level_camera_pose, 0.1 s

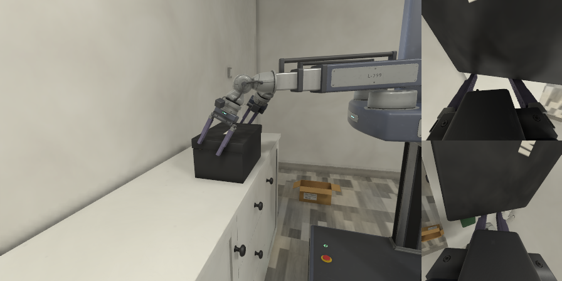R 150 203 1077, -41 78 48, -82 -54 17, 21. L -16 222 781, -50 86 -3, 78 44 -45, 70. Camera 357, -1 25 97, 100 6 0
R537551519459578548418446517021 L496555445450586497578544455070

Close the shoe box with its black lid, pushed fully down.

R537551518459578547418446518020 L497555447450586497578544455070
